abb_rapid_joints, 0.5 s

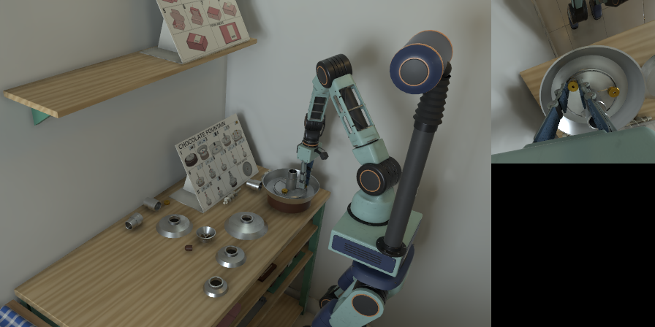R joints 14 37 -27 117 31 33 122, 372 -258 887, 0 0 -100, 9 100 0, 23. Torso joints 400. Base. Camera -223 1291 1897, 43 -75 -50, -85 -53 6
MoveAbsJ [14.1,36.8,-27.5,117.2,30.6,32.9,122.3], vmax, fine, tool0;
g_MoveTo 23.2;
Set_torso [399.8];
Set_base [0.0,0.0,0.0];

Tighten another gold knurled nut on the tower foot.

MoveAbsJ [13.5,37.1,-28.0,117.1,31.1,33.1,124.4], vmax, fine, tool0;
g_MoveTo 33.4;
Set_base [-0.2,0.0,0.0];
